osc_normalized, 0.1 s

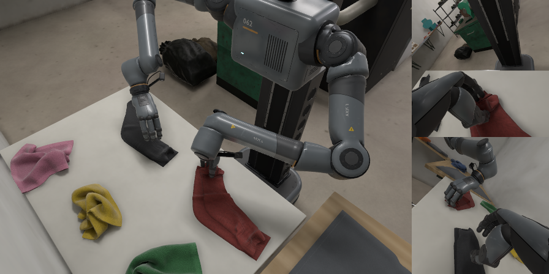R 467 -166 201, 10 22 -97, 44 86 24, 41, tips 16 18 123, 26 76 124, 6 76 124, -15 76 121. L 411 57 144, 12 11 -99, 71 68 17, 28, tips 17 -24 123, 26 -69 124, 6 -67 124, -14 -67 121. Base. Camera 840 459 953, -47 -48 -74, -71 71 0

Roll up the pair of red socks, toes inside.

[0.000, 0.000, 0.000, 0.000, 0.000, 0.000, 0.15, 0.000, 0.000, 0.000, 0.000, 0.000, 0.000, 0.000, 0.000, 0.000, 0.000, 0.000, 0.000, 0.006, 0.005, -0.001, 0.000, 0.000, 0.000, 0.53, 0.000, -0.007, 0.000, -0.001, 0.006, 0.000, 0.000, 0.011, 0.000, 0.001, 0.006, 0.000, 0.000, 0.000, 0.000]
